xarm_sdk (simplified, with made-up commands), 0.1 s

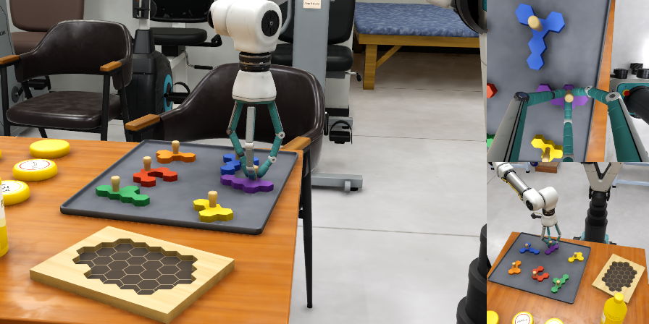R 460 -205 34, 0 0 -100, -86 50 0, 9, tips 0 -9 199, 11 7 200, -8 5 199. Camera 291 1029 478, 14 -94 -32, -99 -16 1
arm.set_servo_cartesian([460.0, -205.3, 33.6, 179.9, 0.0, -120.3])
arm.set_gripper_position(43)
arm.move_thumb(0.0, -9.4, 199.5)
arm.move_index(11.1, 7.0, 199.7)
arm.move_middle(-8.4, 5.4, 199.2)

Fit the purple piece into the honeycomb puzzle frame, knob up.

arm.set_servo_cartesian([459.5, -206.0, 37.3, 179.9, -0.1, -120.3])
arm.set_gripper_position(0)
arm.move_thumb(0.0, 1.0, 196.0)
arm.move_index(-2.0, -0.8, 195.0)
arm.move_middle(1.6, 0.0, 196.0)
